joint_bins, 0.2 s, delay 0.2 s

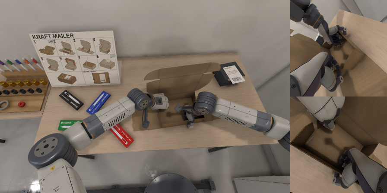R joints 53 25 -75 95 51 -86 61, 464 -54 10, -50 -3 -87, 86 7 -50, 13, tips 17 25 107, 18 61 104, 6 43 73, -9 41 64, -21 39 58. L joints 61 40 -83 93 80 -42 -44, 546 87 36, 25 2 -97, -7 100 0, 0, tips 18 -36 106, 20 -49 107, 6 -45 63, -10 -43 56, -22 -42 51. Torso joints 724. Base. Camera 252 166 728, 47 -1 -88, -5 -100 -2

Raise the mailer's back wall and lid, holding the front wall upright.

128 128 128 128 128 128 128 40 128 128 128 128 128 128 128 128 128 128 128 128 128 128 128 128 128 128 128 128 128 128 0 128 128 128 128 128 128 128 128 128 128 128 128 128 128 128 128 128 128 128
